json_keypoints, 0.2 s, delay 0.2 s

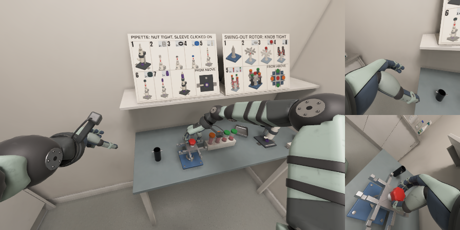R 525 -206 149, -1 0 -100, 28 96 0, 32, tips 12 17 104, 20 62 105, 5 61 105, -8 34 55. L 427 132 341, 43 -47 -77, -74 -67 0, 72, tips 12 3 105, 20 -81 105, 5 -81 105, -8 -34 56. Base. Head -12 35. Camera 142 -19 611, 80 -17 -58, -21 -98 0
{"right": {"points": [525.7, -206.5, 269.3, 517.5, -231.3, 149.3, 532.1, -181.6, 149.2], "thumb": [11.9, 17.2, 104.4], "index": [20.2, 61.7, 105.2], "middle": [4.9, 61.4, 105.0], "ring": [-8.1, 33.6, 55.0]}, "left": {"points": [375.3, 189.2, 433.3, 392.8, 101.2, 341.3, 460.7, 163.2, 340.9], "thumb": [12.1, 3.3, 104.6], "index": [19.9, -81.1, 105.5], "middle": [5.4, -81.2, 105.4], "ring": [-8.3, -34.0, 55.5]}, "base": [0.0, 0.0, 0.000], "head": [-0.209, 0.612]}

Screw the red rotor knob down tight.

{"right": {"points": [526.5, -205.9, 269.9, 510.0, -212.6, 150.1, 540.5, -198.9, 149.8], "thumb": [14.7, 35.5, 99.7], "index": [19.2, 51.9, 103.2], "middle": [4.9, 52.8, 102.7], "ring": [-8.1, 33.6, 52.0]}, "left": {"points": [373.8, 189.0, 433.9, 391.4, 100.9, 342.0, 459.2, 162.9, 341.5], "thumb": [12.2, 3.3, 104.6], "index": [19.9, -81.1, 105.4], "middle": [5.4, -81.4, 105.4], "ring": [-8.3, -34.0, 55.6]}, "head": [-0.211, 0.614]}
